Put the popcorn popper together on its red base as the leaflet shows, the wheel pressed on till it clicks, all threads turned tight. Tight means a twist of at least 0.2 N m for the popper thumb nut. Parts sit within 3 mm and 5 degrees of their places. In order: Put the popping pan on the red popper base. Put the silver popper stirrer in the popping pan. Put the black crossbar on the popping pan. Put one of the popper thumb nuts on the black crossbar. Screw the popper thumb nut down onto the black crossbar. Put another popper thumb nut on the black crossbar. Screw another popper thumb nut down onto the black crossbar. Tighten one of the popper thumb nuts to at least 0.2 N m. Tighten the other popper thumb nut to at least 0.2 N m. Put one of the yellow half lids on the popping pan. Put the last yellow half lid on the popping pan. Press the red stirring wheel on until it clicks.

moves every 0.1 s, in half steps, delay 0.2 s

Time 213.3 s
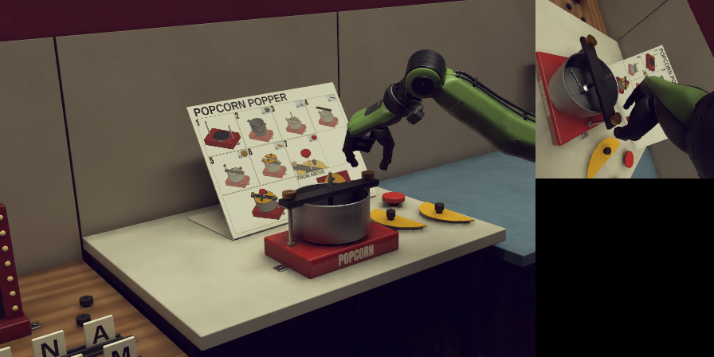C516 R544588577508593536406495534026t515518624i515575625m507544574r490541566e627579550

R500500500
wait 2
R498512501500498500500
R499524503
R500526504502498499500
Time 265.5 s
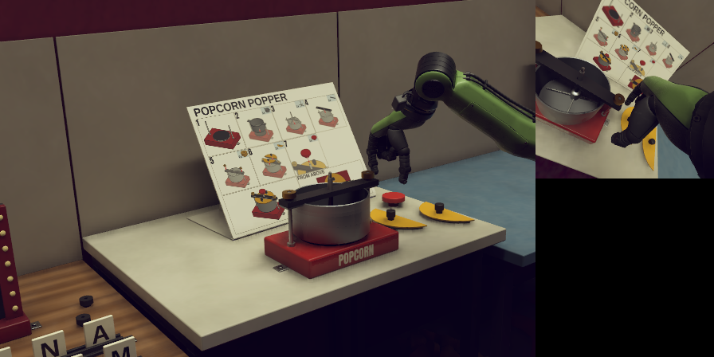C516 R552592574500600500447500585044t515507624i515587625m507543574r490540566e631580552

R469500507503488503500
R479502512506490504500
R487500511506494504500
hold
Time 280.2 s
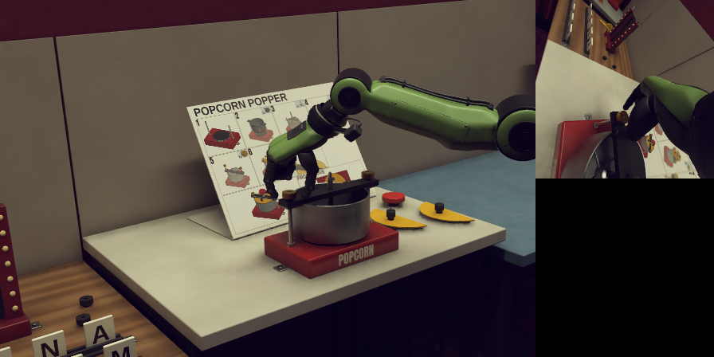C516 R504593552496596528400496501025t515519624i515574626m506543573r490541565e600563529

R500500500496506500500
R498500501490512502500
R498500501485518501500t499500500
R499500503484522502500
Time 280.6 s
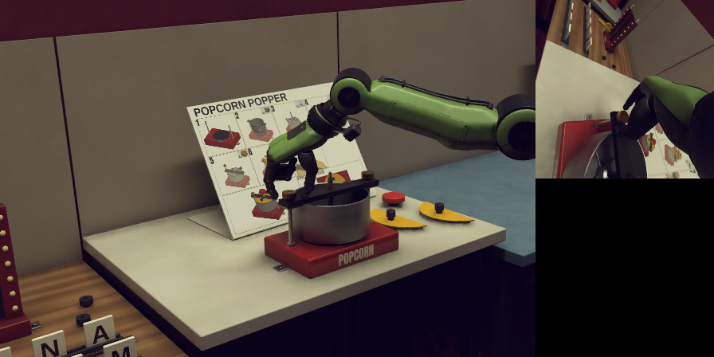C516 R504593552497597526400496504024t516520624i515574626m507543574r490540566e600562529

R499498503482524503500
R501500502482526504500
R501500502482524504500
R501500504484524504500
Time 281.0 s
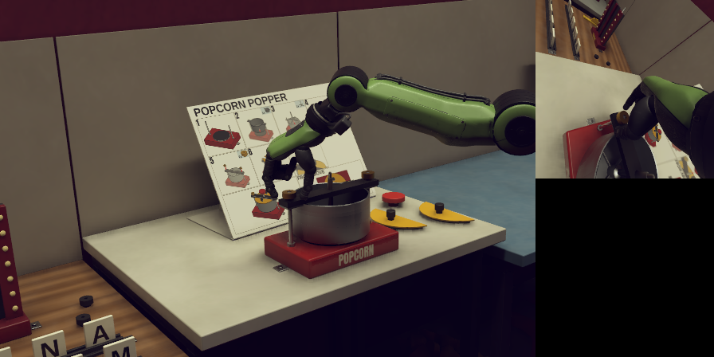C516 R504593552498599512403496523024t515520624i515574626m507543574r490540566e599560530

R501498502487520505500
R501500502489514504500
R500500500494508502500
hold
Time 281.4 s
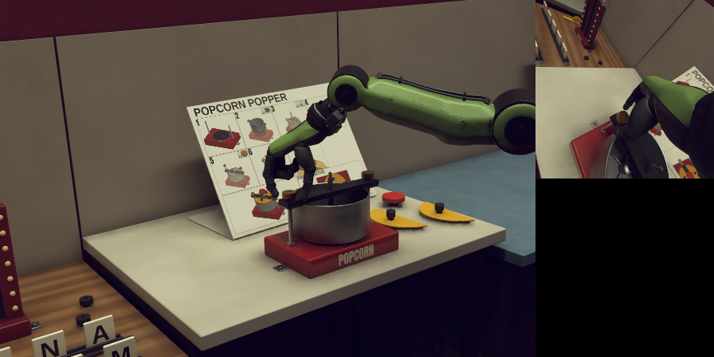C516 R504593552496600503407496536024t515520624i515574626m507543574r490540566e600560530

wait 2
Rt500504500i500494500
hold
Rt500504500i500494500
Rt500504500i500494500
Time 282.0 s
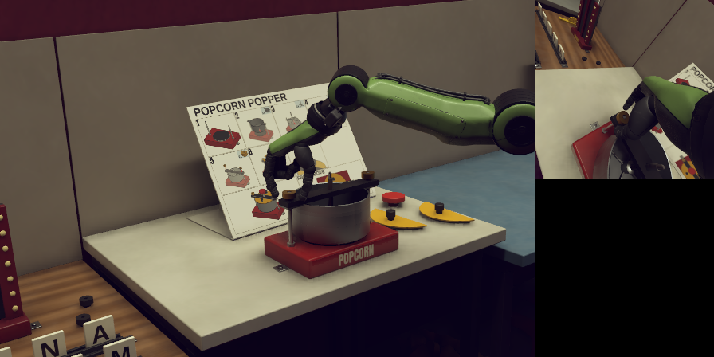C516 R504593552496600502408496538022t515521624i515572626m507543574r490540566e600560530

Ri500494500
Rt500504500i500494500
Rt500504500i500498499
Rt500504500i500499499
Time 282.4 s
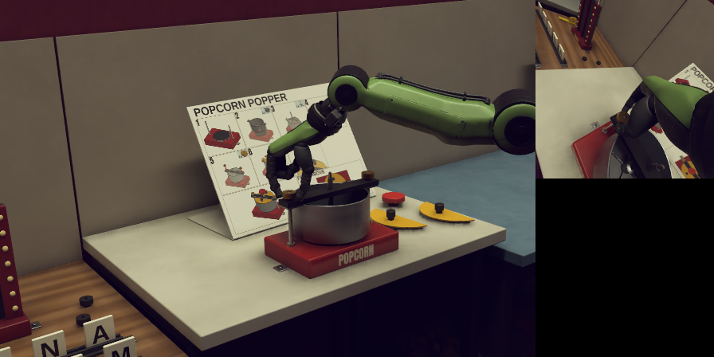C516 R504593552496600502408496538012t515526624i515564626m507543574r490540566e600560530

Rt500503499i501492498
Rt501507498i502487497m500500497r500500498
Rt501511497i503483496r500500497
Rt501512497m500500497
Rm500500497r500500497
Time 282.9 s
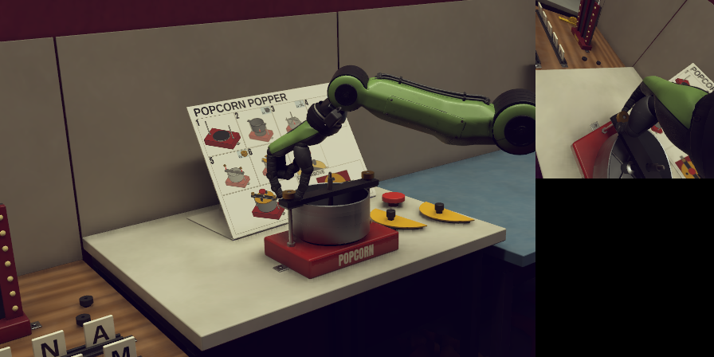C516 R504593552496600502408496538010t515528624i515563626m507544572r490540565e600560530

Rm500500497r500500497
Rm500500497
Ri501486495m500500497r500501497
hold
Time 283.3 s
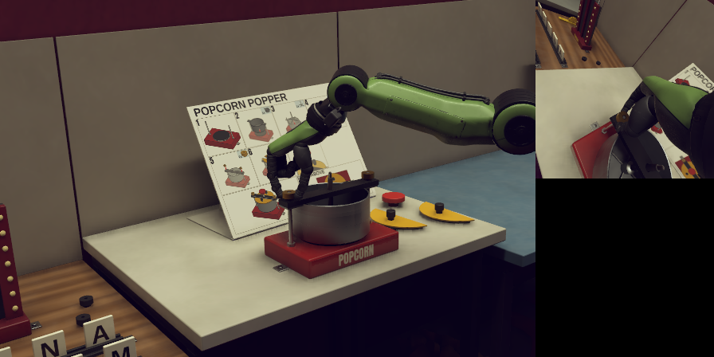C516 R504593552496600502408496538010t515528624i516562626m507544568r490540560e600560530

Rt503523492i504476489m500500497r500501498
Rt505537484i508463480m500501498r500501499
Rt506542479i509458475m500501498r500501498
Rt506542478i509457474
Rm500500499
Rt507541479r500501499
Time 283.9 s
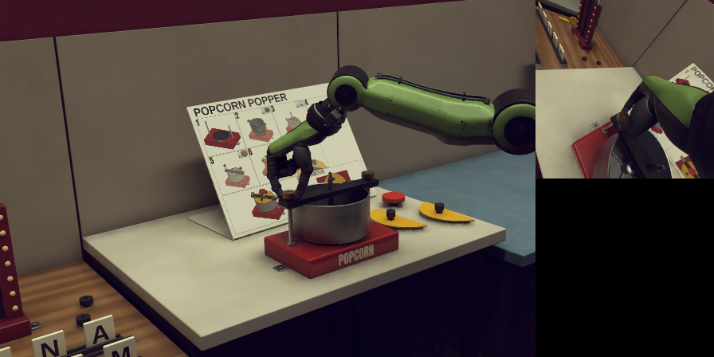C516 R504593552496600502408496538009t514529624i516562626m507545564r490542557e600560530

Rm500500499
R501500502
R501500504500502500500
R503500507
R504500509500502500500
R504500509500502500500
R506500511
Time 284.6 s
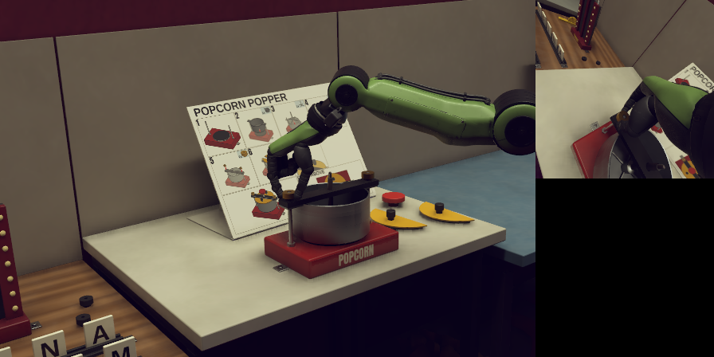C516 R504593552496600502408496538008t515530624i516562626m507545563r490543556e600561530

hold
hold
R505500513500502500500
R506500515500504500500
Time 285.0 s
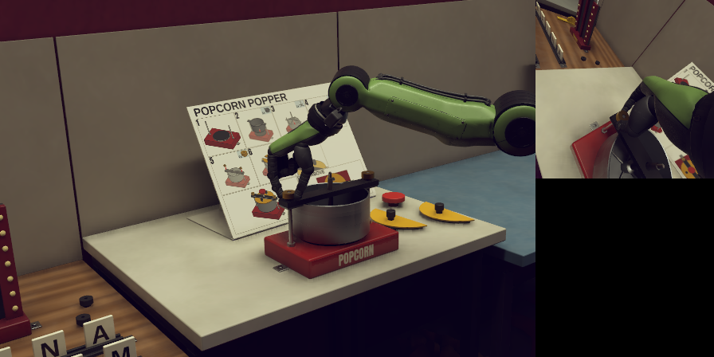C516 R504593552496600502408495539008t515530624i516562626m507545563r490543556e600561531

R508500516
R507500519499504498500
hold
hold
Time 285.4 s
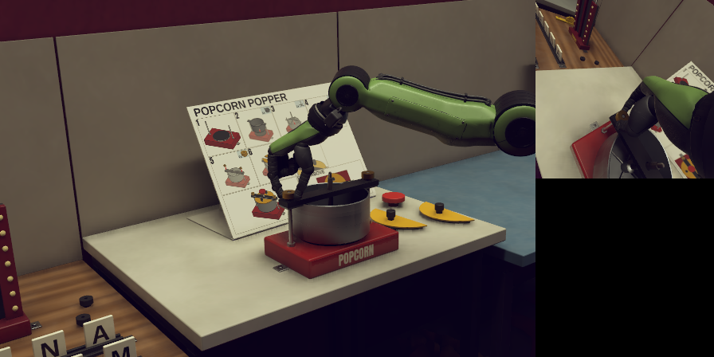C516 R504593552495600502408495540008t517530624i516562626m507545563r490543556e600561531

R509500518496508501500
R511500517491516505500
R511500517486524507500
R509498518484526508500
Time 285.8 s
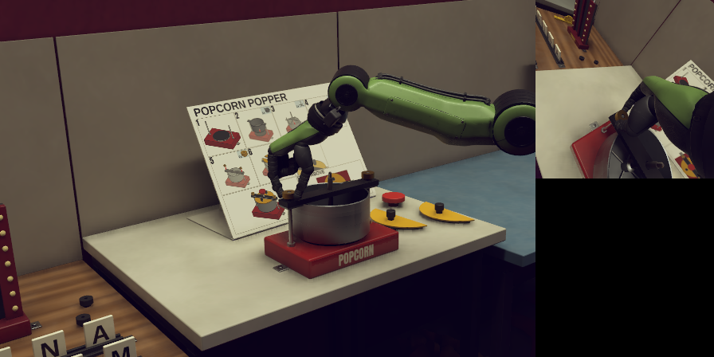C516 R504593553495600499410496543008t519530624i516562626m507545563r490543556e601562531

R509498518489518506500
hold
hold
R510500515493512505500
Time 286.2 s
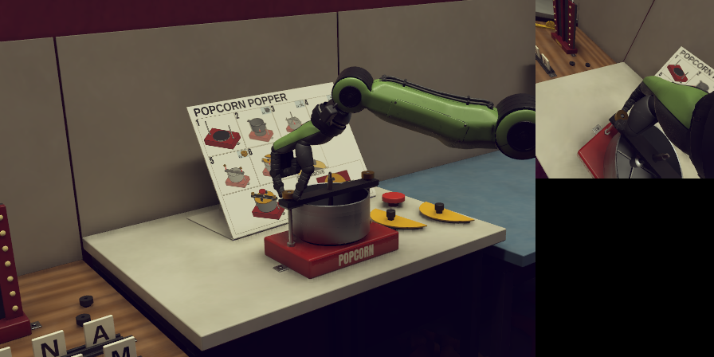C516 R504593553489599492417495555009t519530624i516562626m507545563r490543556e602563532

R513500517486522509500
R513500517483528513500
R513500517485526512500t501541479i509456473
R512500515490516508500
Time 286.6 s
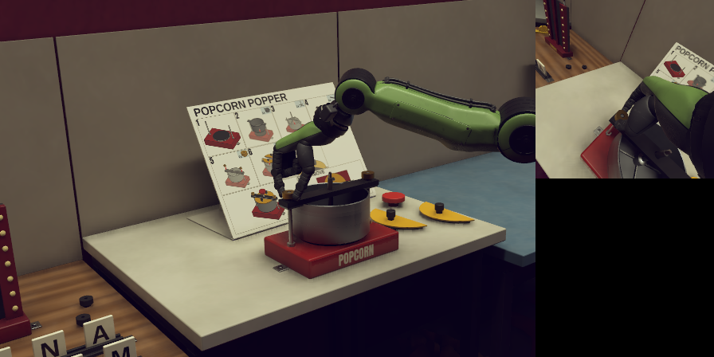C516 R505593553484598487422495563009t519530624i516562626m507545563r490543556e604566532

hold
R509498512
hold
R509498512498504501500
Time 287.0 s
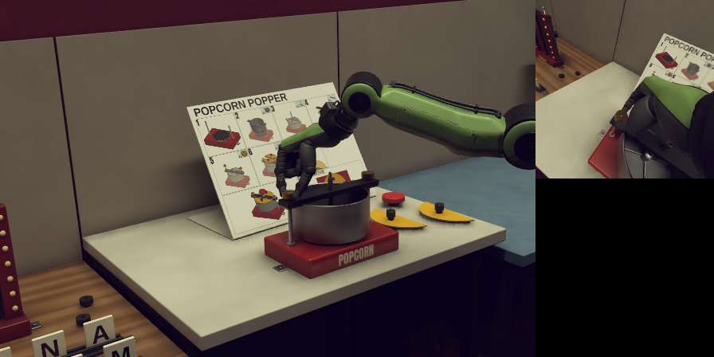C516 R505593553477596483428495570008t518530624i516562626m507545563r490543556e605567533

R513500512493510505500
R515500511489518511500
R515500511486520514500
R515500511487520516500
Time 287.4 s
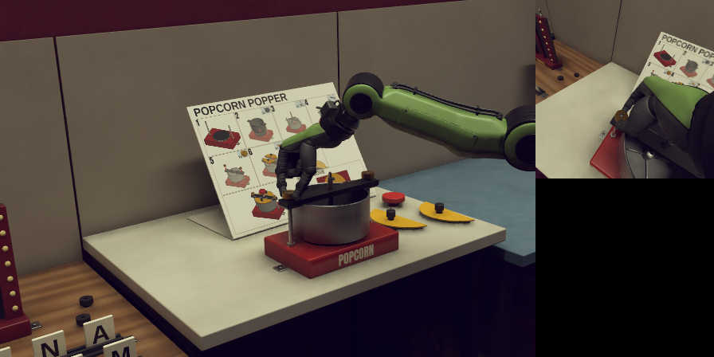C516 R505593553474595481431496573008t517530624i516562626m507545563r490543556e606568533

R515500511
R512498510497506503500
hold
hold
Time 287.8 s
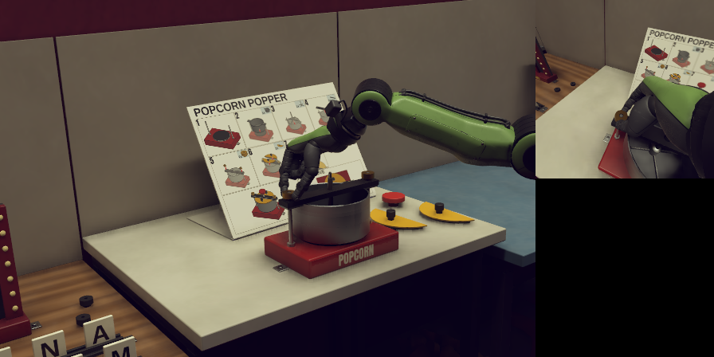C516 R505593553464590477439495579008t516530624i516562626m507545563r490543556e609572533

R503498503499500498500t501531487i506464482
R497498497499496498500t500511497i502487496
R497498497t501499500i500501500
Rt501498500i500502500
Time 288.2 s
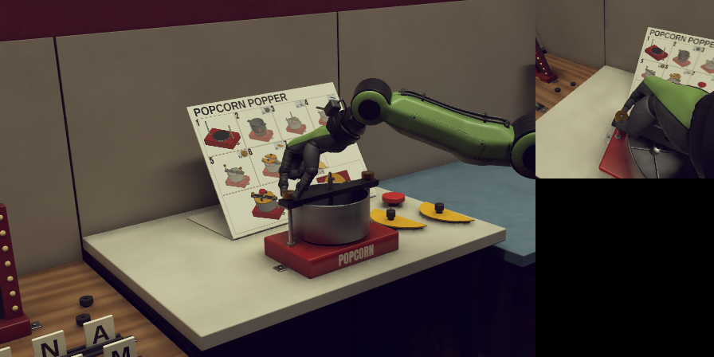C516 R505593553464591477439496579009t515529624i516562626m507545563r490543556e608571533

R499500498t501498500i500503500
Rt501497500i500504500
R499500498t500491500i499509499m500499505r500498504
R500500500t499493500m500498507r500497506
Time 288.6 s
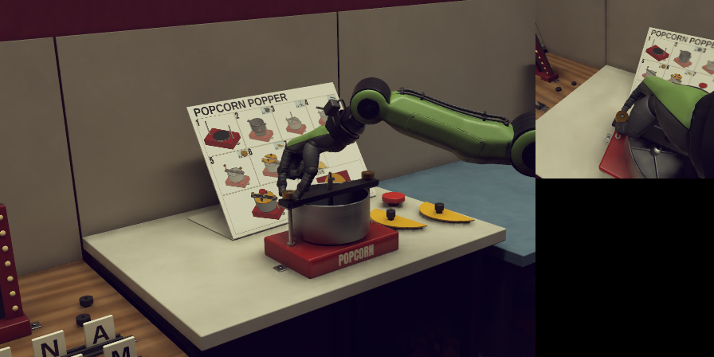C516 R505593553465591477439496579013t516527624i516566626m507545563r490543556e608571533

Rt499496500i499504499m499499508r500497507
Rm499500506r500499506
Rm500501504
Rm500500502r500500502
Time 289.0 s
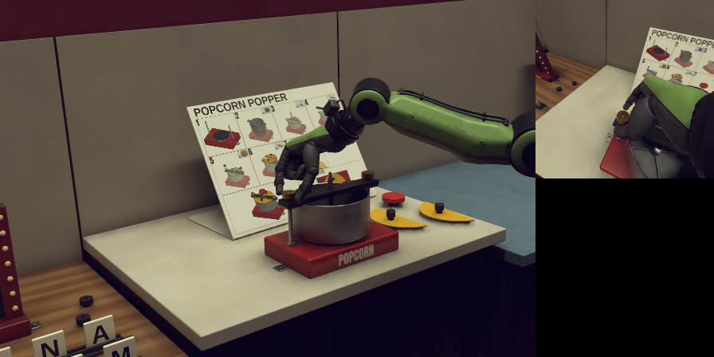C516 R504593552465591477438496579023t516520624i515573625m506543571r490540563e608571533

Rr500500501
Rm500500501
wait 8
R500500500505494496500
R497498499509488490500
R497498497512484487500
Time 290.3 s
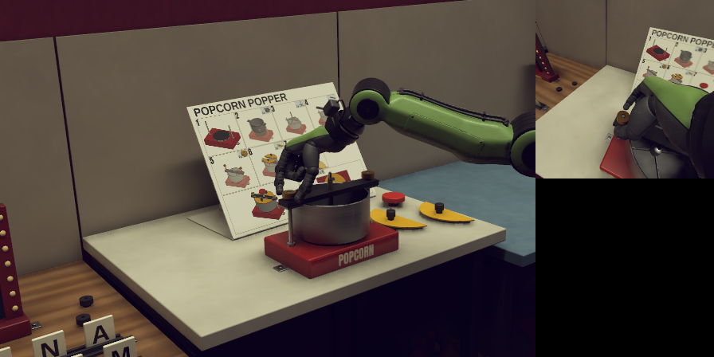C516 R504593552465591477438496579023t516520624i515573625m506543574r490540566e608571533

R495498498513480484500
R497498497515478484500
R497496497516476485500
R497500499519474487500
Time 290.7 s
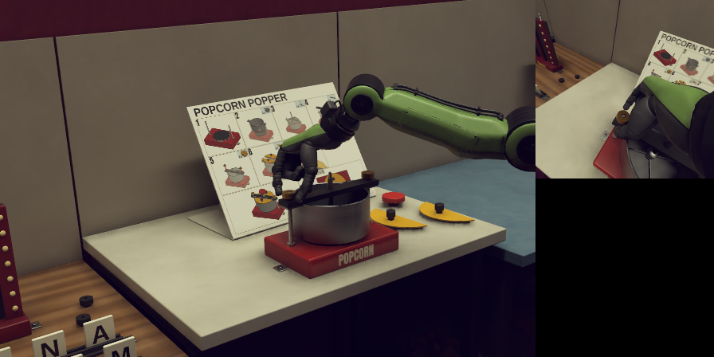C516 R504593552477596482428496570023t516520624i515573625m506543574r490540566e604566532

R497498499519474487500
R497498497517474487500
R497498497517474489500
R499500496518474491500
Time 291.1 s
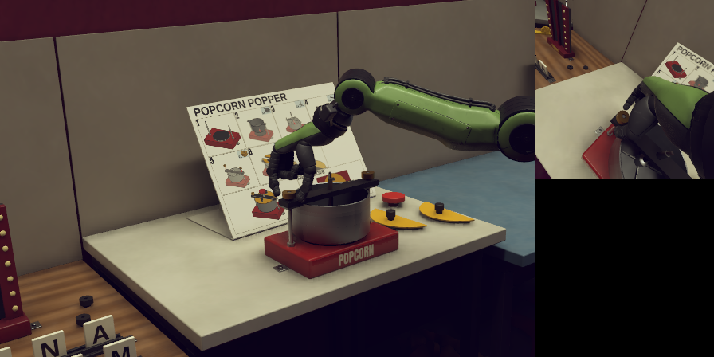C516 R504593552489599491416496554023t516520624i515573625m506543574r490540566e601562531

R499500496518472491500
R499500496518472491500
R499500496519472493500
R500500496519474495500
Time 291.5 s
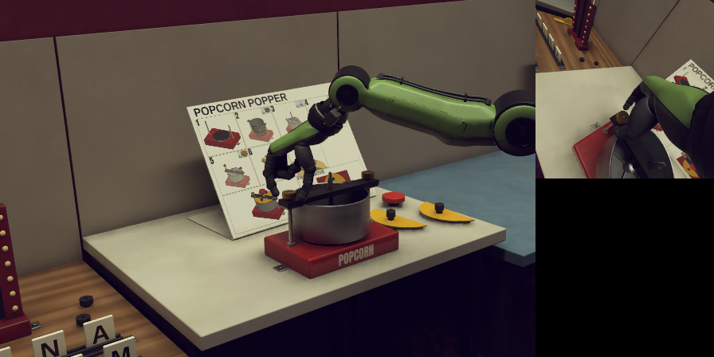C516 R504593552496600501408495539023t516520624i515573625m506543574r490540566e600561530

R500500496519474495500
R500500496520474497500
R500500496520474497500
R500502496521474499500
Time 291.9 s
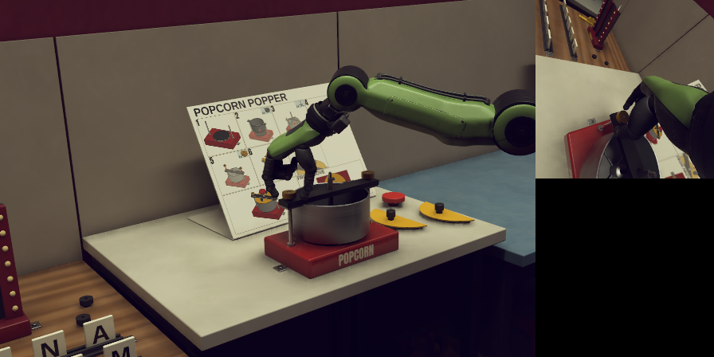C516 R504593552499599516402496517023t516520624i515573625m506543574r490540566e600561529

R500500496519476499500
R501500497517480500500
R501500497513486500500
R499502498506492500500
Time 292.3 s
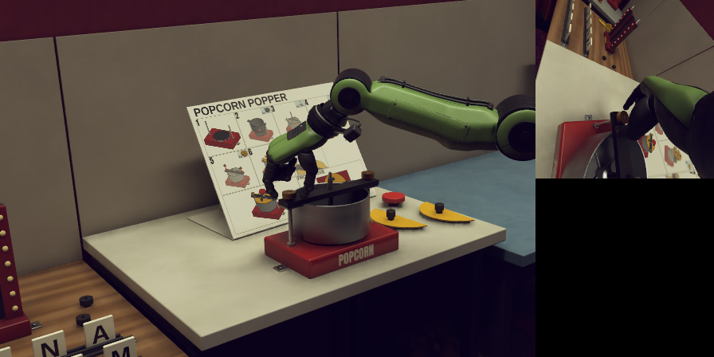C516 R504593552496596529400495500023t516520624i515573625m506543574r490540566e601563528

R500502500
Ri500500501
Rt499501501
Rt499504500i500497500
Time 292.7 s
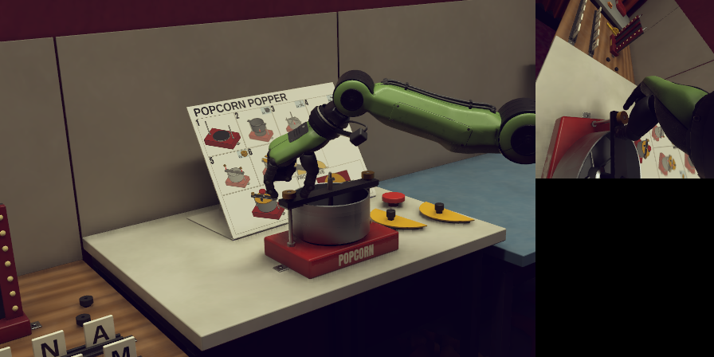C516 R504593551494594534400496493024t516520624i515573625m506543574r490540566e601564528

Rt499504500i500494500
Rt500505500i500494500
Rt500505500i500495500
Rt500505500i500494500
Rt499506500i500494500
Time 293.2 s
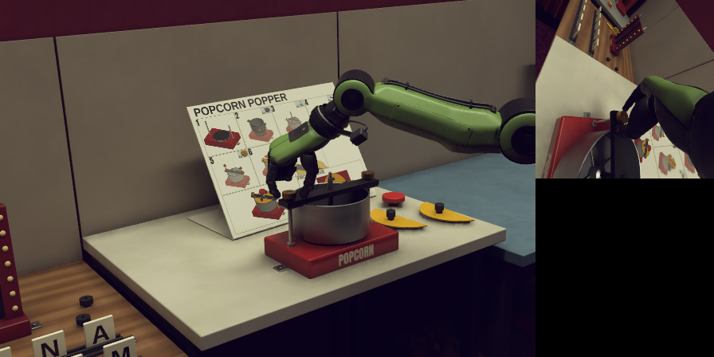C516 R504593551494594534400496493019t516522625i515568626m506543574r490540566e601564528

Rt500507500i500499500
Rt499508499
Rt501507499
Rt501504500
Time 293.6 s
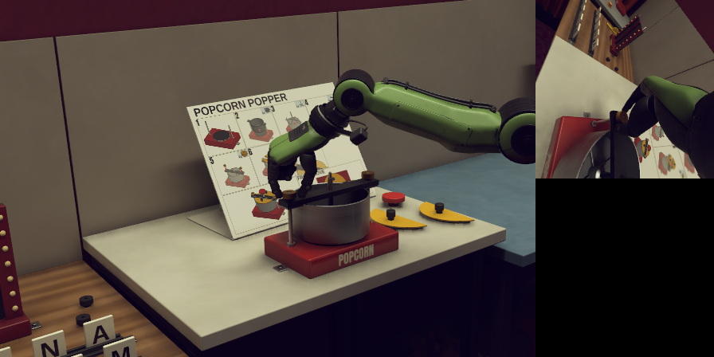C516 R504593552494594534400496493013t515526625i515565626m506543574r490540566e601564528

Rt501505499i501493498
Rt501509498i501487497m500500497r500501498
Rt502513496i502484496r500500497
Ri502486496m500500497r500500497
Rt502514496i502486496m500500497r500500497
Rm500500497r500500497
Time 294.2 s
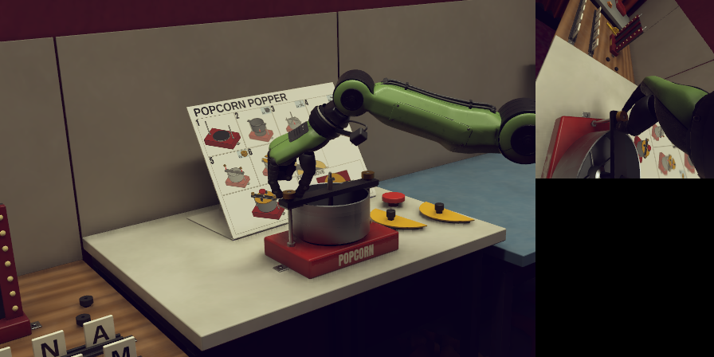C516 R504593552494594534400496493009t514530625i515563626m506544572r490540563e601564528

Rm500500497
Rt502518495i503482494m500500497r500501497
Rt504531487i506469486m500500497
Rt506543477i509458475m500500497r500501498
Rt507543477m500500497r500501498
Rt507543477i510457475m500501498
